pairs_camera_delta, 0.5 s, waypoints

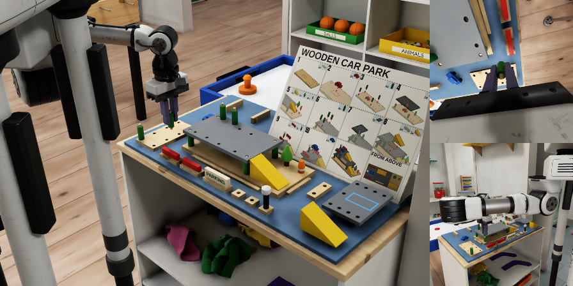R -123 -68 1437, 4 87 49, -72 36 -59, 17. Base. Camera 757, -4 -87 -49

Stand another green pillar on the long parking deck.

position x=+93 y=+6 z=-41 rotation rx=+0.0 ry=+0.1 rz=-0.2 grip=-17 | base forward=+0 left=+0 turn_left=+0.0
